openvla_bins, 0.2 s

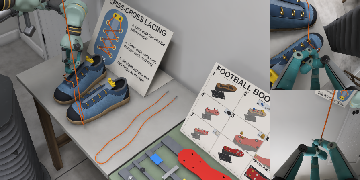R -186 -263 813, 60 -39 70, -73 -62 28, 7, tips 0 24 111, 4 2 145, -5 2 145. L -274 -82 1351, -18 95 26, -58 11 -81, 9, tips 0 -28 102, 4 -1 145, -5 -1 145. Base. Camera 1000, 0 -72 -70

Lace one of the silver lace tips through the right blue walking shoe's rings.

128 128 128 128 128 128 24 128 128 128 128 128 128 128 128 128 128 128 128 128 128 128 35 128 128 128 128 128 128 128 128 128 128 128 128
